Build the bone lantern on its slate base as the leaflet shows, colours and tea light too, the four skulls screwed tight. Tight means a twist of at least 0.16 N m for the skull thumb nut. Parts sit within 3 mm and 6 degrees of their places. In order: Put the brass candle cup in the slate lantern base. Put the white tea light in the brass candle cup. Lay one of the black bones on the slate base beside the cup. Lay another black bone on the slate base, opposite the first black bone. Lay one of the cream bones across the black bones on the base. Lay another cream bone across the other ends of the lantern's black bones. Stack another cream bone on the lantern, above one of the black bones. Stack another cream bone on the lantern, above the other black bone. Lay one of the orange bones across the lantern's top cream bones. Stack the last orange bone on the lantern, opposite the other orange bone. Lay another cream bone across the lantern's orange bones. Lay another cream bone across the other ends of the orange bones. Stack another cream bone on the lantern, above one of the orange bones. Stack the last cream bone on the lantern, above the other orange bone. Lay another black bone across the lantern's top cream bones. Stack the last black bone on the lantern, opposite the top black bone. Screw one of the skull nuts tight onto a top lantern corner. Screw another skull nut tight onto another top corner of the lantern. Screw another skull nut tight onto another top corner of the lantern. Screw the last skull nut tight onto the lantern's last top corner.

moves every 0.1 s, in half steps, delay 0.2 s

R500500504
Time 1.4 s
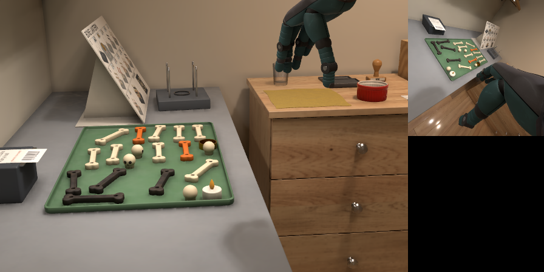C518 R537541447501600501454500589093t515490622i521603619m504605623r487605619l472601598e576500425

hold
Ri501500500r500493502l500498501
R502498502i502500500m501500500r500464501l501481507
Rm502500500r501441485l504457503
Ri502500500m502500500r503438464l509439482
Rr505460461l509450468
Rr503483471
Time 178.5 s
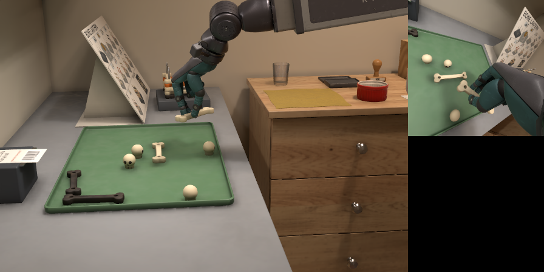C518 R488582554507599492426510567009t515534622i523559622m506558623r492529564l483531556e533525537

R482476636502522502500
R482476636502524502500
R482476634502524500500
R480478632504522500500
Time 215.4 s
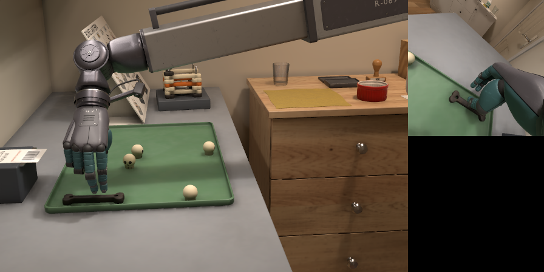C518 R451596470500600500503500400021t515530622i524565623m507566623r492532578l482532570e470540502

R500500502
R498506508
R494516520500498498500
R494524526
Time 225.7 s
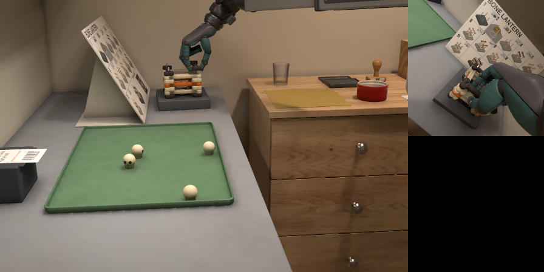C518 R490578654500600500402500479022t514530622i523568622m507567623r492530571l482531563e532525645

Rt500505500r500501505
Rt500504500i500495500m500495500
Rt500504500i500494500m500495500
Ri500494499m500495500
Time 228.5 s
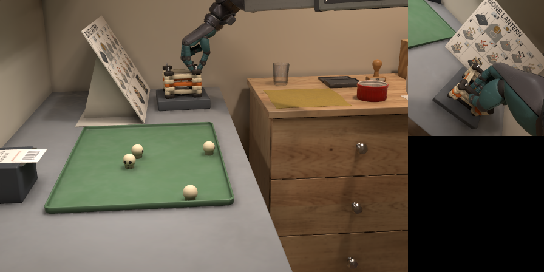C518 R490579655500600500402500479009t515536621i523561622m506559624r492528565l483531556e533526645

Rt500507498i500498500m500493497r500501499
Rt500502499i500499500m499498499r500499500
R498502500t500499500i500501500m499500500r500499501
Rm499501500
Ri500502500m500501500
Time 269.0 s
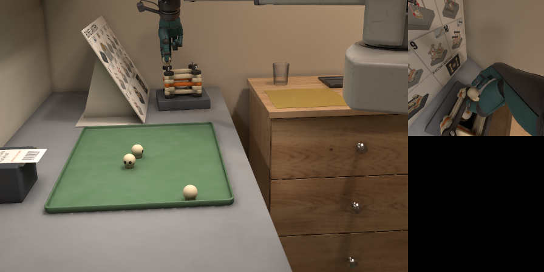C518 R466574666508597478470524593034t515523622i524572623m506572623r491531576l482531567e493517635

R498498498500384502500l500501502
R496500498500384502500
R498500498500384502500
R498500496498382502500
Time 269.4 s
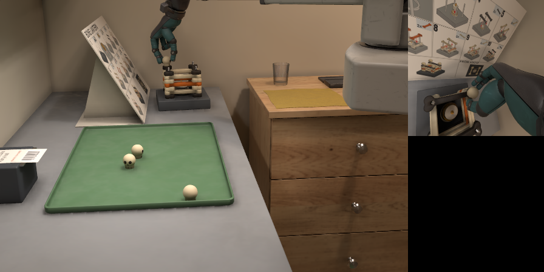C518 R466574666522597492411523539033t515523622i523572623m506572623r492531578l482532570e498517645

R500498496498382500500
R500498498500384500500
R502500498500392500500t500502500i500497500m500498500
R500500498498430500500t500505500i500494500m500495500
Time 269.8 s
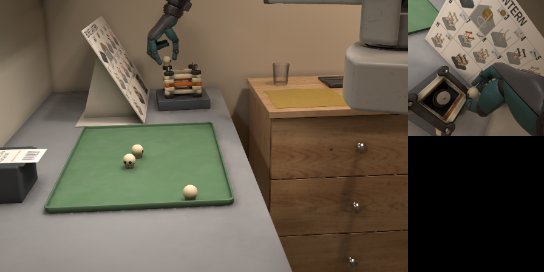C518 R466574666519597513417523449033t515523622i523572623m506572623r492531578l482532570e494516657

Rt500505500i500494500
Rt500505500i500494500m500495500
Rt500504500i500493499m500495500
Rt500499500i500498500m500495500
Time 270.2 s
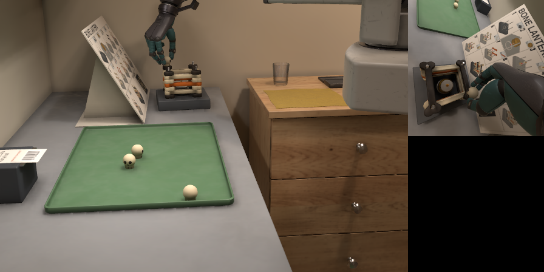C518 R466574666514597518436523426024t515527622i524567623m506567623r492531578l482532570e490517660

Rt500501500i500497500m500499500
Rt501508498i499495499m500498499r500499498l500500499
R500500502500502500500t501514496i499492499m500495498r500499496l501499496
Rt501512497
R500500502500508500500t501512497i499492499m500494498r500499496l502499496
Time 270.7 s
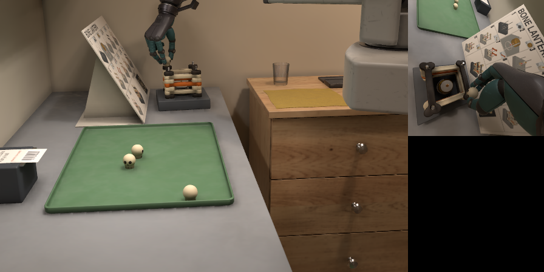C518 R466574666514597517435523427021t515529622i524565623m506565623r492531576l482532568e490517660

R500500502500546500500i499491498r500499496l502500496
R498500504498588500500t501512496m500493497r500499496l502500496
R498500504498610500500t502514495i498490498r500499496l501499496
R500500506500616500500t503515495m499492497r500499496l500499496
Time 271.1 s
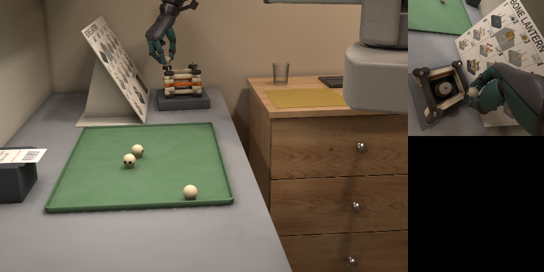C518 R466574666521597509411523460020t514530622i525564623m507565623r492530572l484531563e494517658

R500500504500618500500r500499496l500499496
R502500504500618500500i498490498r500499496
R502500504500616500500t504515495r500499496l500501498
R502500504502618500500
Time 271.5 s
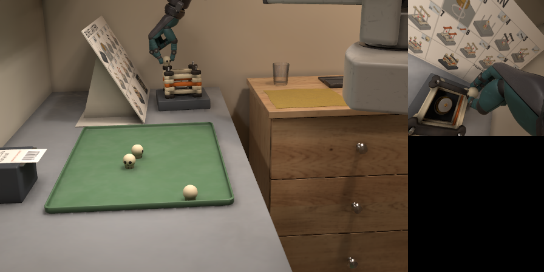C518 R466574666522597492408523531019t514530622i524564623m506565623r492529568l484530559e498517646

R504500502502616500500r500500497l500501499
R504502502502616500500
R504502500500616500500
R504500500500616498500r500501497
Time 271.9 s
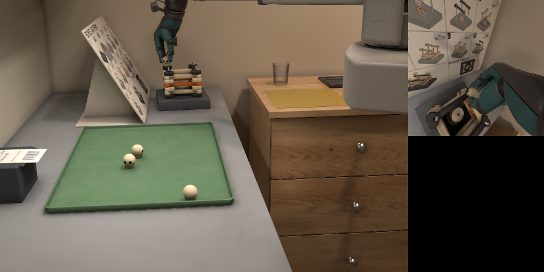C518 R467574666506597478472523593019t515529622i525564623m506564623r492528566l483531557e494517636

R504502498500618498500
R502502498500618498500
R502500496498616498500
R502502496498616498500
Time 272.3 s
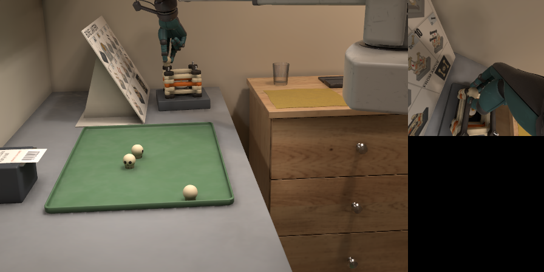C518 R467574666489597480543523587019t515529622i525563623m506563623r492529564l483531557e482517634

R500502496498616498500
R500500496498610498500
R498500498498570498500
hold
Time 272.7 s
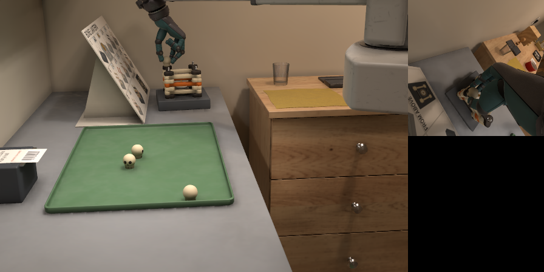C518 R467574666478597494594523527019t514529622i525563623m506563623r492529564l483531556e472517641

R498500500t505516495
hold
Rt504513496i498493498m500495498
Rt501504499i499498500m500498500r500500499
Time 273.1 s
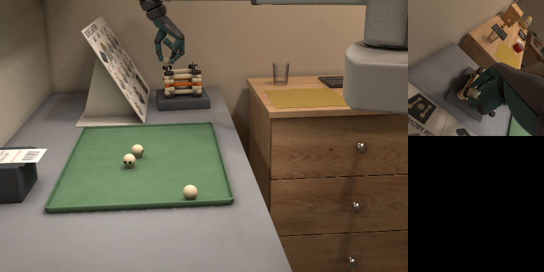C518 R467574666478597496596523516019t514529622i524563623m505563623r492529564l483531556e471517643

Rt499500500i500501500m500501500r500500499
Rt500499500r499500500
R498502500500490500500t500499500m500501500r499500500
R498502502500452500500t500499500i500501500m500501500r500500499
R498500504500410500500t500497500i500503500m500503500r500500499
R498500504502388500500t500494500i500510500m500507500r500500503l500499504
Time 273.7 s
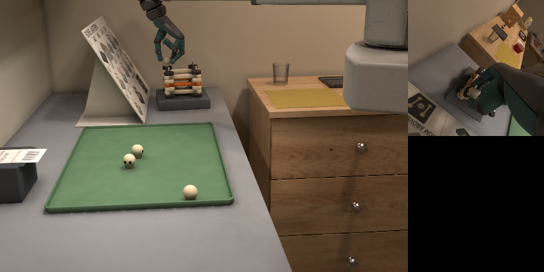C518 R467574666478597494595523523023t514527622i525565623m505565623r492529565l483531557e472517641

R496500502502380500500t501496500m501506500r499501506l500500505
R496500502502378502500t501498500i499504500m501503500l500499508
R496498502502380502500l500501508
R496498502502380502500t501501500i499497500r500501503
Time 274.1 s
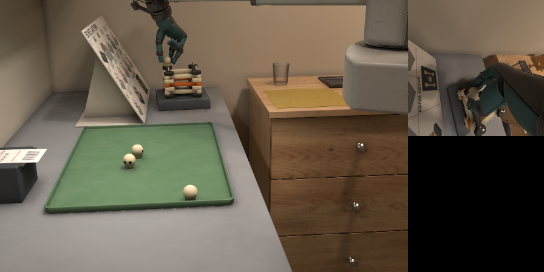C518 R467574666490597480548523584035t514523622i525574623m506572623r492529569l483531560e482517634

R496500502502380502500r500501503
R496500500502380502500r500501503
R498498498502380502500r500501503l500501502
R498498498502380502500r500501503l500501502
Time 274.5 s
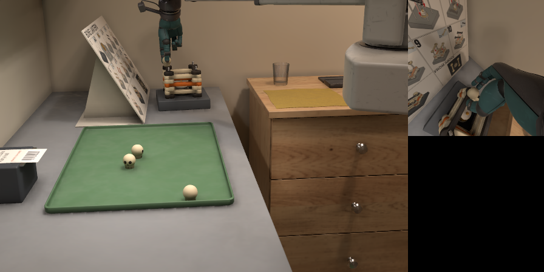C518 R466574666512597480456523587033t515523622i523572623m506572623r492531574l482531567e494517636

R498498500500390502500t500502500i500494500m500498500r500500503l500501504
R498500500500430502500t500506500i500491500m500495500
R498500500498474502500i500491499m500495500
R500500500498496502500t500505500m500495500
